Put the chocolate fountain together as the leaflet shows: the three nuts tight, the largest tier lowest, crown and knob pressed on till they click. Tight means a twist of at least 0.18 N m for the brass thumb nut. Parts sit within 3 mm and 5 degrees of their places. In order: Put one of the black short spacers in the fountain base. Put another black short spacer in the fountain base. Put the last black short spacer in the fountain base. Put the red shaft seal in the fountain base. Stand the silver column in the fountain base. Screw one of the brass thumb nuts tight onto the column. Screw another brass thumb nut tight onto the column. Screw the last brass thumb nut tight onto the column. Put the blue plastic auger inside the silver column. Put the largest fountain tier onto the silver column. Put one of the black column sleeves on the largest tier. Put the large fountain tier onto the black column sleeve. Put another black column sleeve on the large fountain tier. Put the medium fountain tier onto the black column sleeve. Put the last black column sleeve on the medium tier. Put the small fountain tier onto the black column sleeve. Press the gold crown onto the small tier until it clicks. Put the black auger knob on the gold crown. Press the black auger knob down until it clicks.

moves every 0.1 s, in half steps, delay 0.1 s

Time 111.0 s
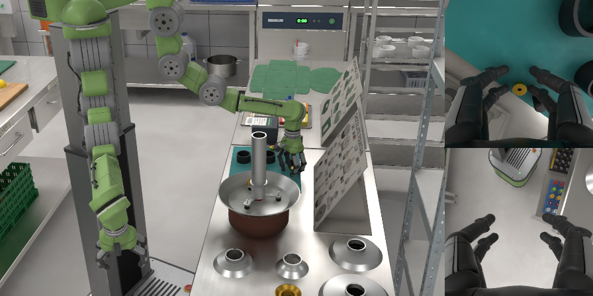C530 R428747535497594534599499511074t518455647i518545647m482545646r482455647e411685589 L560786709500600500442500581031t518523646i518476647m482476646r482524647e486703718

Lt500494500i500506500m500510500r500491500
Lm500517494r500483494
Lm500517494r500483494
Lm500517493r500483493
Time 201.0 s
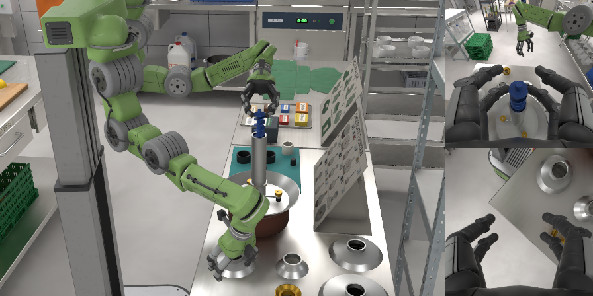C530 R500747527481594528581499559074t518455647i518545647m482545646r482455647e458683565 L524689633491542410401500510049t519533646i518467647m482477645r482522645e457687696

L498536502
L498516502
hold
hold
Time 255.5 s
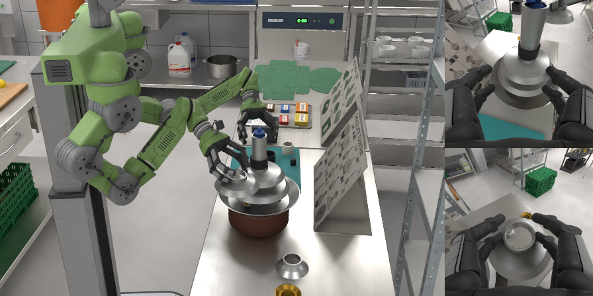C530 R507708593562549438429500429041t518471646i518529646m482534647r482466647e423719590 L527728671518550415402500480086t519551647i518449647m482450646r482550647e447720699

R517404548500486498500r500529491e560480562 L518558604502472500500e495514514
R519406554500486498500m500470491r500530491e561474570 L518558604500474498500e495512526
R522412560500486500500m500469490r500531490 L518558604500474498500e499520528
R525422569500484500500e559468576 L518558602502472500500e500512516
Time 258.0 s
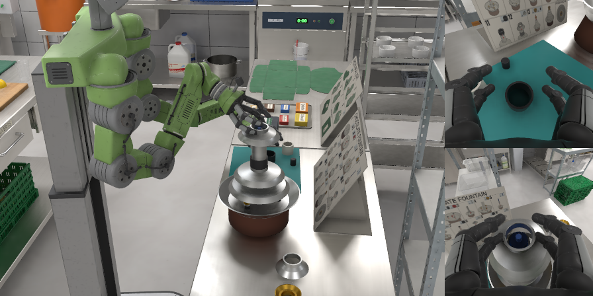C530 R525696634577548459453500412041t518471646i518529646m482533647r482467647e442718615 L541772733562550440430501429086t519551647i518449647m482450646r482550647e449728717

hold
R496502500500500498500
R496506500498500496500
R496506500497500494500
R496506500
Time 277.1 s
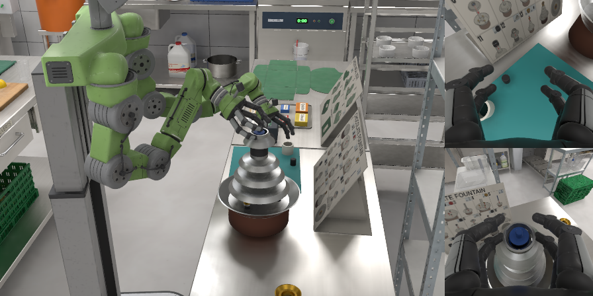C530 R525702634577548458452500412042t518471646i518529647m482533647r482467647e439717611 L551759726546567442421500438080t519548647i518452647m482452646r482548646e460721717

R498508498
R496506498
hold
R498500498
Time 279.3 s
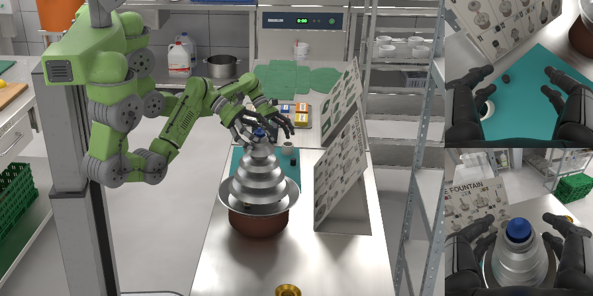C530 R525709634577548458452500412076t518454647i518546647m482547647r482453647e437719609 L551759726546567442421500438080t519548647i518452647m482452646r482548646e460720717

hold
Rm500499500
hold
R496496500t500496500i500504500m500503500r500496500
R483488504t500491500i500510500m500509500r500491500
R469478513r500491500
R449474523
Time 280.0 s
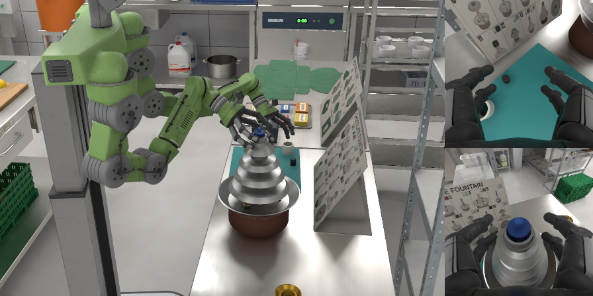C530 R523707635577548458453500412088t518448647i518552647m482552647r482448647e436718609 L551759726546567442421500438080t519548647i518452647m482452646r482548646e460720717

R439474528
R458470520502508502500
R488464503504516502500
R528458479504524504500
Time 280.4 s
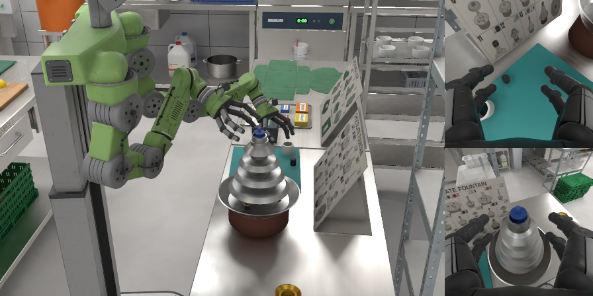C530 R514701640575549456449500414094t518445647i518556647m482555647r482445647e436712613 L551759726546567442421500438080t519548647i518452647m482452646r482548646e460720717

R559456456505530507500
R573466429505534507500
R574480407506534505500
R563502392508534505500
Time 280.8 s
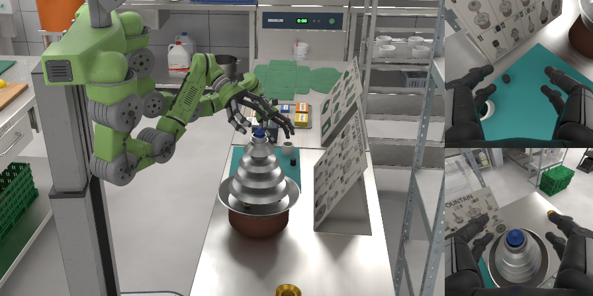C530 R526693629561554441431500428094t518445647i518556647m482555647r482445647e448704617 L551759726546567442421500438080t519548647i518452647m482452646r482548646e460720717

R550522386508532505500
R540538385506530503500
R533548387504528502500
R529558390504528502500
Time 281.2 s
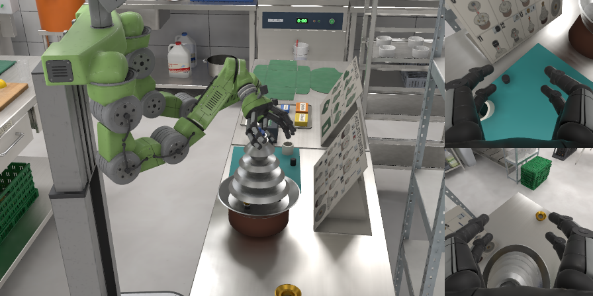C530 R537699604543559432415500447094t518445647i518556647m482555647r482445647e457705611 L551759726546567442421500438080t519548647i518452647m482452646r482548646e460720717

R525566394506526503500
R518574397504524500500
R514580399502524500500
R510584402502524500500
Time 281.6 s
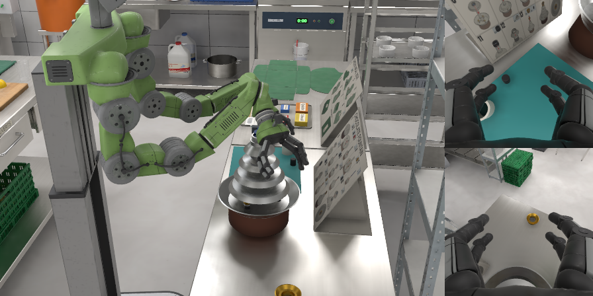C530 R542714581528562426406500465094t518445647i518556647m482555647r482445647e461713603 L551759726546567442421500438080t519548647i518452647m482452646r482548646e460720717

R505588406502522500500
R501594412500520498500
R498598415498520498500
R496602419496518498500
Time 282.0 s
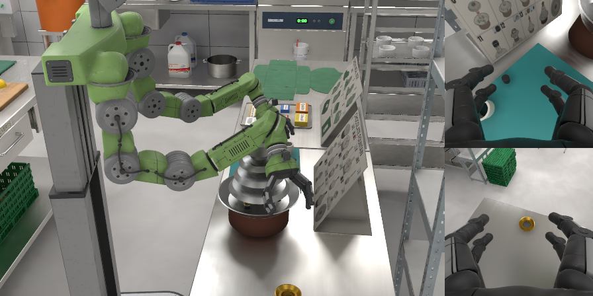C530 R543734562515562423402500481095t518445647i518556647m482555647r482445647e462720596 L551759726546567442421500438080t519548647i518452647m482452646r482548646e460720717

R496604423496518500500
R493608427498518500500
R493608431498516498500
R492602441498514498500
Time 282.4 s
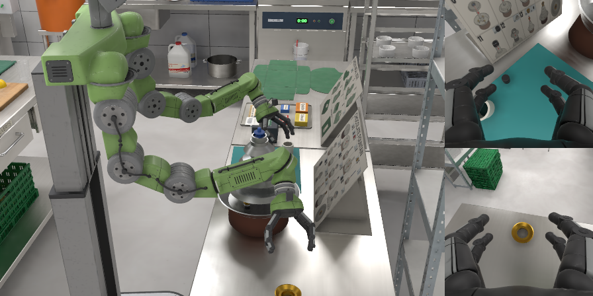C530 R542756545502560420400499496095t518445647i518556647m482555647r482445647e464726591 L551759726546567442421500438080t519548647i518452647m482452646r482548646e460720717

R491592453498512498500
R493572471498506498500
R495548489
R496524498
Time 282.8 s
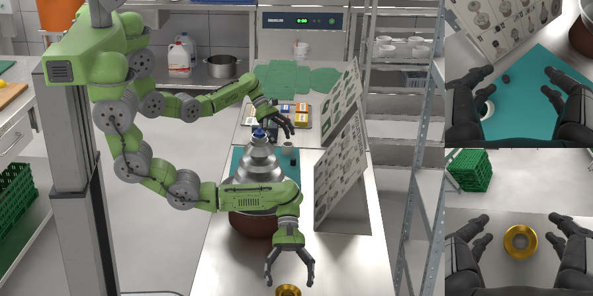C530 R541774536497559419400500504095t518445647i518556647m482555647r482445647e466729589 L551759726546567442421500438080t519548647i518452647m482452646r482548646e460720717

hold
hold
hold
hold
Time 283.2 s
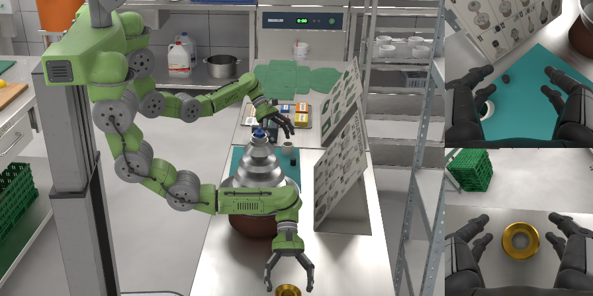C530 R541776536498559419400500503095t518445647i518556647m482555647r482445647e465729589 L551759726546567442421500438080t519548647i518452647m482452646r482548646e460720717

hold
R498500500
hold
R498500500
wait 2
R498508500
R496520500500502500500
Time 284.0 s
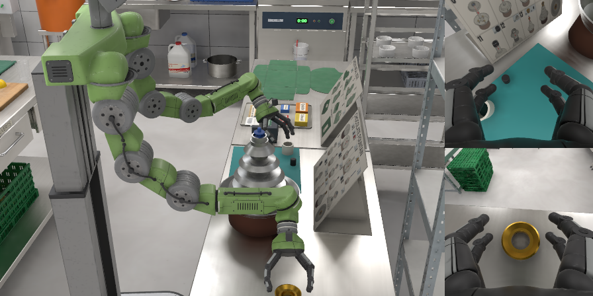C530 R541777537497559419400500503095t518445647i518556647m482555647r482445647e465729589 L551759726546567442421500438080t519548647i518452647m482452646r482548646e460720717

R496526500
R496528500
R496526502
R496520502
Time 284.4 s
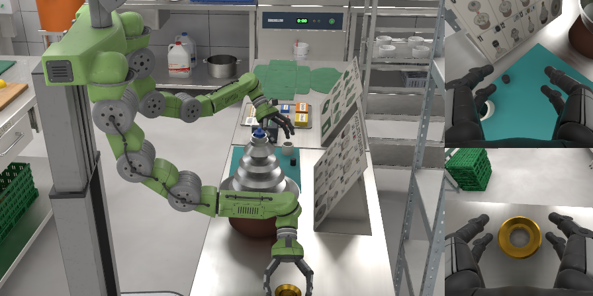C530 R540783537497559419400500504095t518445647i518556647m482555647r482445647e467729589 L551759726546567442421500438080t519548647i518452647m482452646r482548646e460720717

R496512500
hold
hold
Rt500511500i500490500m500491500r500509500
Rt500527500i500481501m500481501r500519501
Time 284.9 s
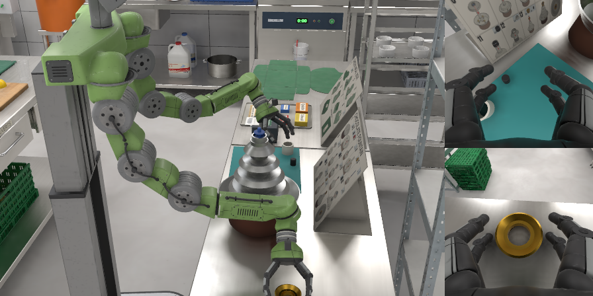C530 R540784537497559419400500504090t518447647i518554647m482553647r482446647e467730589 L551759726546567442421500438080t519548647i518452647m482452646r482548646e460720717

Ri500481501m500485502r500516502
Ri500482500m500481499r500519499
Ri500487499m500481498r500519498
Ri500492499m500482497r500518497
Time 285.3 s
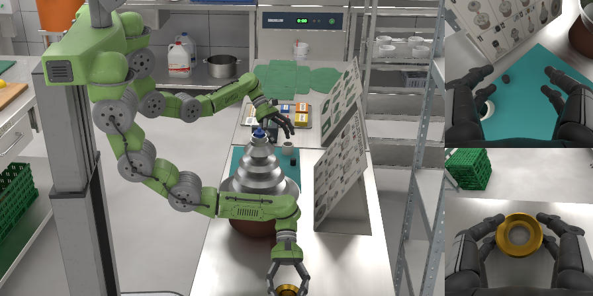C530 R540784537497559419400500504044t518471647i518531647m482534647r482466647e467730589 L551759726546567442421500438080t519548647i518452647m482452646r482548646e460720717

Rm500482496r500518496
Rm500482496r500518496
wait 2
R498480500 L513506495500496500500t500495500i500505500m500506500r500494500
R498456502 L529516493500492500500t500489500i500511500m500511500r500488500
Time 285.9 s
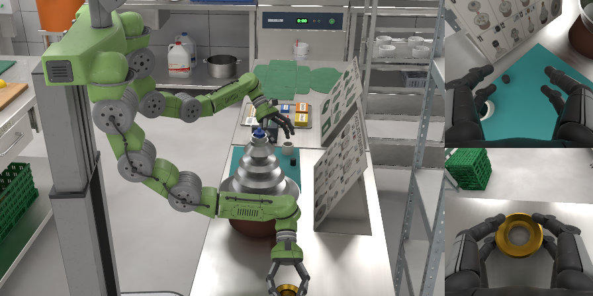C530 R540784537497559419400500504040t518472647i518528647m482534647r482466647e466730589 L551759726546567442422500438080t519548647i518452647m482453646r482548646e460720717

R497430510500496500500 L547526489500488498500t500489500i500512500m500512500r500487500
R494408520500490500500 L560534486500484498500t500490500i500512500m500512500r500488500
R489394533500482500500 L550536487500484500500t500489500i500512500m500512500r500488500
R485388547500478502500 L533534491500488500500t500488500i500512500m500512500r500488500
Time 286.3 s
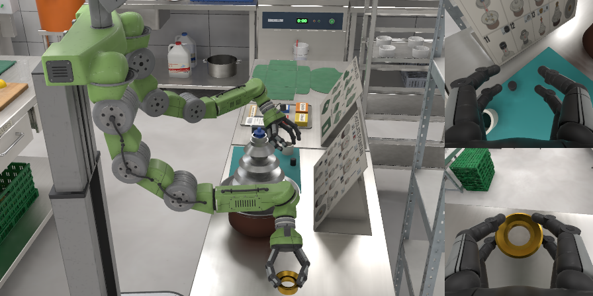C530 R540768540502559420400500498040t518472647i518528647m482534647r482466647e459729590 L562766724551567446427499431054t519535647i518465647m482466647r482533646e465720716

R483386555500476502500 L517532496502492498500t500496499i500506499m500505499r500495499
R484388557500476500500 L502528498t500486496i500521494m500521494r500480494
R484392561500476500500 L498516500t500497500i500504500m500503500r500498500
R483396565500476502500 Lt500489497i500514496m500514496r500486496
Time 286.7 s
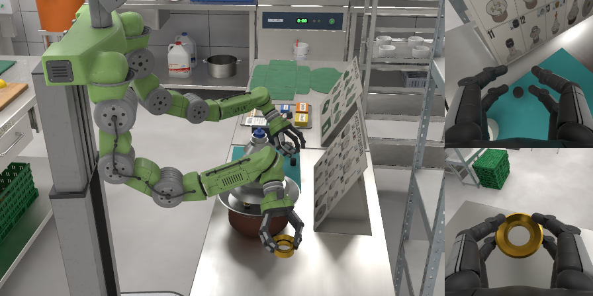C530 R537743553517560422402501479040t518472647i518528647m482534647r482466647e451727594 L566773723553567448430500428024t518521645i518482644m482482644r482518644e466721716

R483398569500474502500 Lt500503502i500494503m500493503r500507503
R483400571500474502500
R483402575500474500500
R482404579500472500500
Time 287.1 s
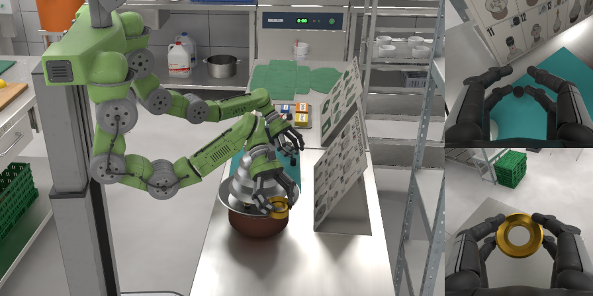C530 R534721568532560427408500460040t518472647i518528647m482534647r482466647e448721597 L566773723553567448431500428027t519522646i518479647m482479646r482521646e466721716

R482408581500470502500
R482410583500470500500
R483414587500468500500 L498498498
R483418589500468500500
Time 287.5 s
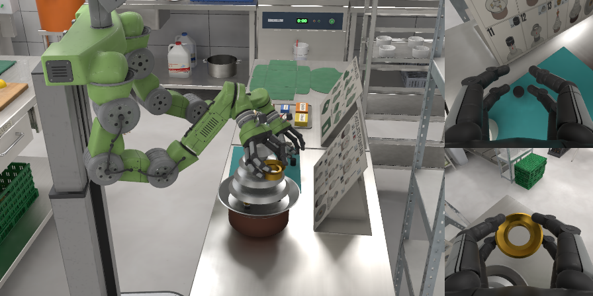C530 R531701587548560436420500440040t518472647i518528647m482534647r482466647e447712602 L566773723553567448431500428029t519523647i518477647m482477647r482523647e466721716

R483422593500466500500e505462533
R482428599500464500500e508468539
R484440605500464500500e508474543
R483456609500462500500e504480543
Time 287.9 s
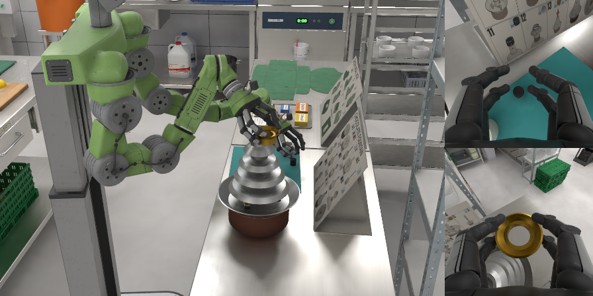C530 R528686609563559450438500422040t518472647i518528647m482534647r482466647e448705610 L566773723553567449431500428029t519523647i518477647m482477647r482523647e466720716

R486484605500462500500e496500536 Le502498500
R489512593500466498500
R491542567500474498500
R494562542500482500500
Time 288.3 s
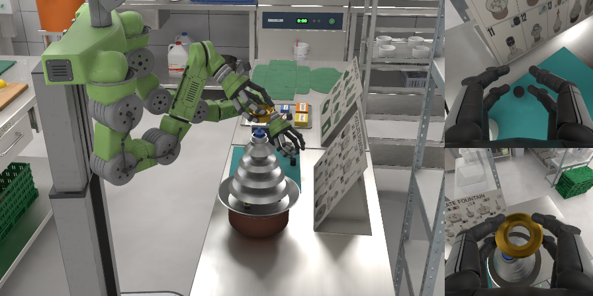C530 R526684631574559467460500408040t518472647i518528647m482534647r482466647e446708615 L566773723554567449431500428029t519523647i518477647m482477647r482523647e466720716

R496558518502490500500
R498540504
R498522500
hold
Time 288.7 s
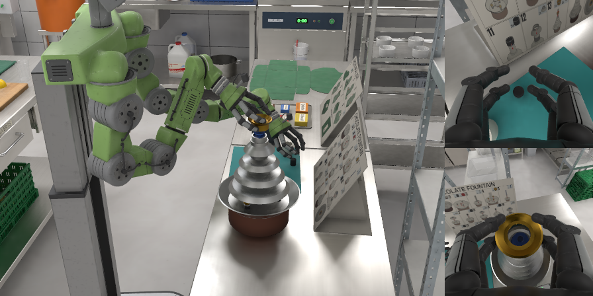C530 R526696635576559472465500406040t518472647i518528647m482534647r482466647e443715613 L566773723553567449431500428029t519523647i518477647m482477647r482523647e466720716

hold
hold
hold
hold
R496498496
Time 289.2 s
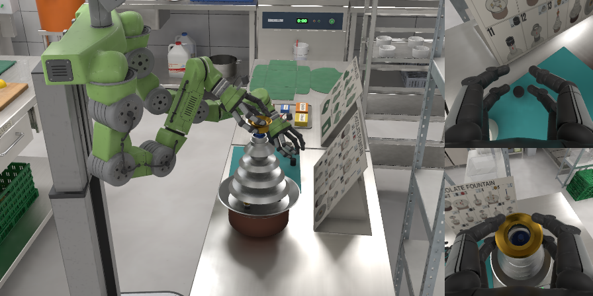C530 R526696635576559472465500406040t518472647i518528647m482534647r482466647e443715613 L566773723553567448431500428029t519523647i518477647m482477647r482523647e466720716

R497498494
hold
hold
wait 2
R496502498
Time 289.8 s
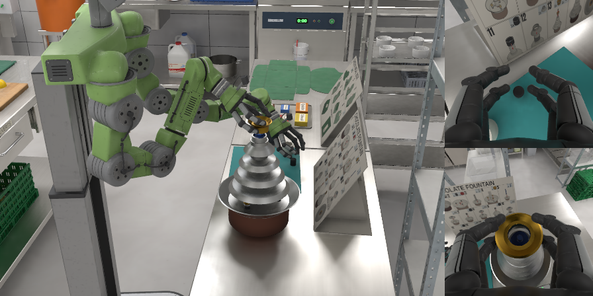C530 R526696634576559472465500406040t518472647i518528647m482534647r482466647e443715613 L566773723553567448431500428029t519523647i518477647m482477647r482523647e466720716

R494506497
R494508499
R496508498
R496508498
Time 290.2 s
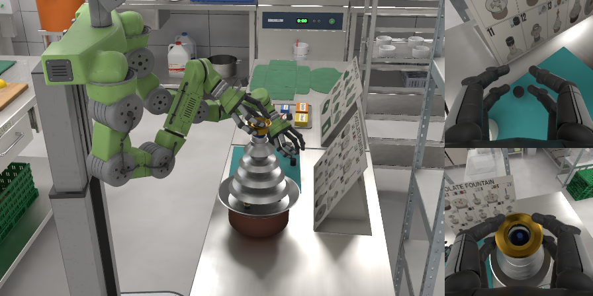C530 R526698635576559472466500406040t518472647i518528647m482534647r482466647e442716612 L566773723553567448431500428029t519523647i518477647m482477647r482523647e466720716

R498508498
R498508498
R498508498
R496510498
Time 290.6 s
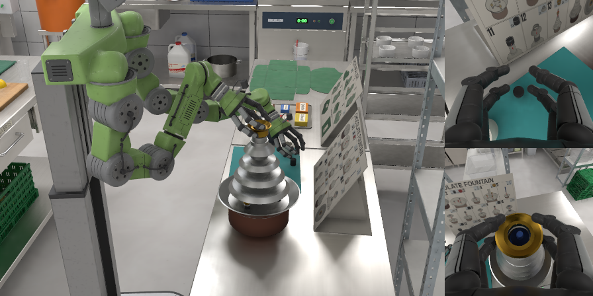C530 R526700635576559472465500406040t518472647i518528647m482534647r482466647e442717611 L566773723553567448431500428029t519523647i518477647m482477647r482523647e466720716

R496510498
R496510498
R498508498
R498508498
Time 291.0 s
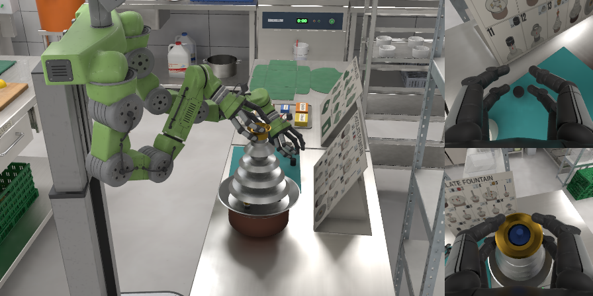C530 R526702635576559472465500406040t518472647i518528647m482534647r482466647e441719611 L566773723553567449431500428029t519523647i518477647m482477647r482523647e466720716

R498506498
hold
R496500498
hold
hold
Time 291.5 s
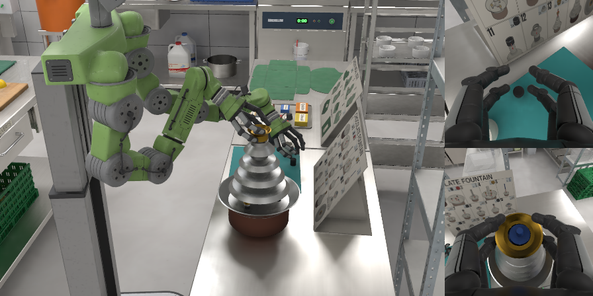C530 R526703635576559472465500406040t518472647i518528647m482534647r482466647e441719610 L566773723553567448431500428029t519523647i518477647m482477647r482523647e466720716

R498502498 L496514498
R498506498 L496528498
R498508498 L496532498
R498510498 L498528498
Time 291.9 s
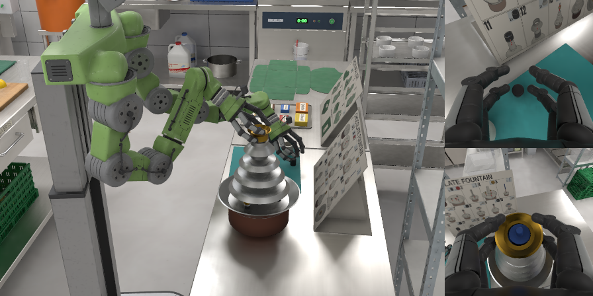C530 R526704635576559472465500406040t518472647i518528647m482534647r482466647e441720610 L566778723553567448430500428029t519523647i518477647m482477647r482523647e467721716

R498510498 L498516498
R498512498
R498512498
hold
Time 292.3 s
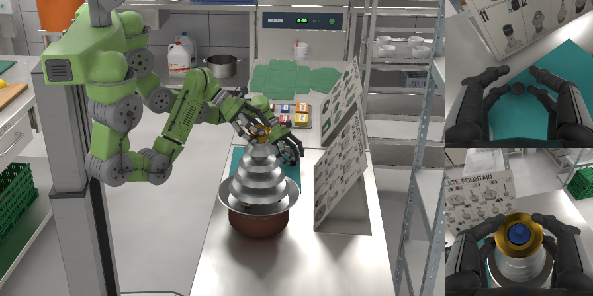C530 R526704634576558472465500406040t518472647i518528647m482534647r482466647e441720610 L565781723554567448431500428029t519523647i518477647m482477647r482523647e467721716

R498512498 L500498498
Rt500501500
R498510500
R498506500
R498504498t500501499
R498500498 L498498500
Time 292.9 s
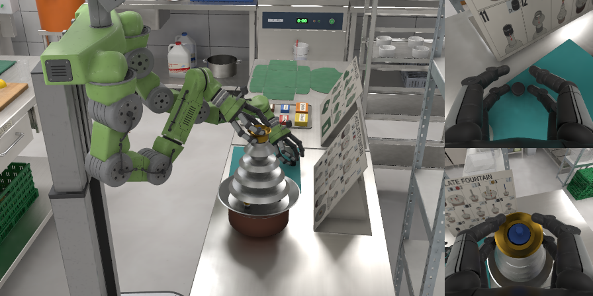C530 R526704634576559472465500406039t518473646i518528647m482534647r482466647e441720610 L566781723553567449431500428029t519523647i518477647m482477647r482523647e467721716

hold
Rt500499501
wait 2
Lm500512499r500489499
Lm500517494r500483494
Lm500517494r500483494
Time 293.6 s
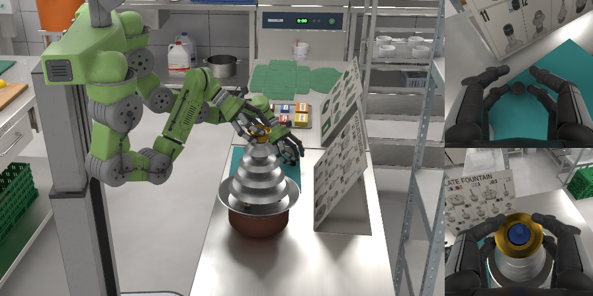C530 R526704634576559472465500406040t518472647i518528647m482534647r482466647e441720610 L566781723553567449431500428029t519523647i518477647m482482647r482519646e467721717

Lm500517493r500483493
Lm500517493r500483493
hold
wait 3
R496500500m500491499r500509499 L498480498
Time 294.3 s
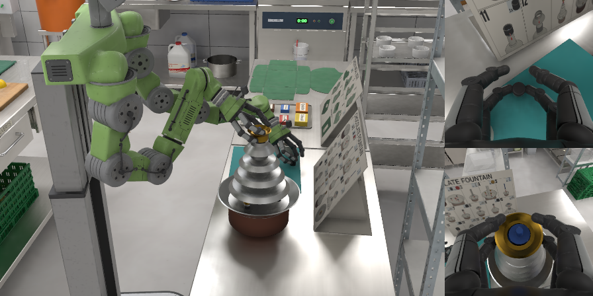C530 R526704634576559472465500406040t518472647i518528647m482534647r482466647e441720610 L566781723553567448431500428029t519523647i518477647m482483646r482517645e467721717

Rm500499500r500501500 L496458496
R494500499t500499500i500501500m500501500r500499500 L491432485500502500500
Rt500498500i500502500m500501500r500498500 L487414471
R494498499t500497500i500503500m500501500r500498500 L479404452498504500500
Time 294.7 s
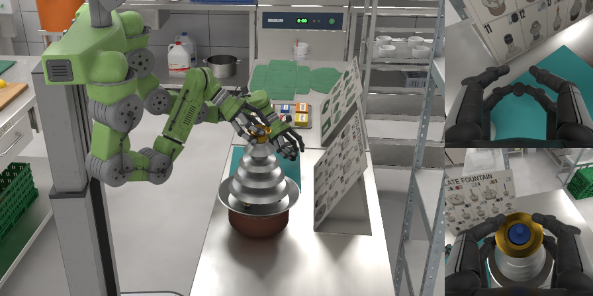C530 R525704635576559472465500406041t518472647i518529647m482536647r482465647e441720610 L565770721553567448430500428029t519523647i518477647m482483646r482517645e464721714

R492496499t500496500i500504500m500502500r500497500 L472400437498506500500
R484496500t500490500i500511500m500508500r500492500 L467402430500506500500e473500469
R473496505t500486500i500518499m500513499r500488499 L467404424500508500500e479500470
R452494515t500483499i500518499m500516499r500484499 L468406422498508500500
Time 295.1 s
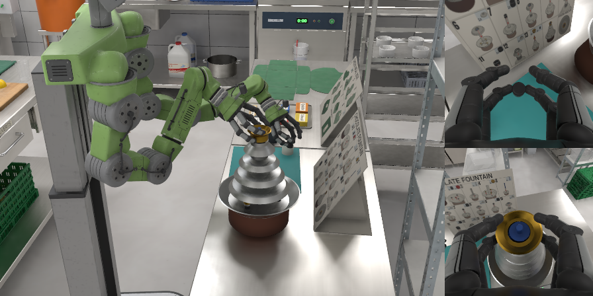C530 R523704635576559472465500406056t518464647i518536647m482541647r482459647e439719610 L559749708552567447428501430030t519523647i518477647m482483646r482517645e457721706

R434492522t500483499i500517499m500516499r500483499 L466408422
R426484521t500489500i500510500m500510500r500490500 L464408420498506502500
R428476513m500503500r500497500 L464408420498508502500
R447476485500496502500m500499500r500501500 L466408420498508500500
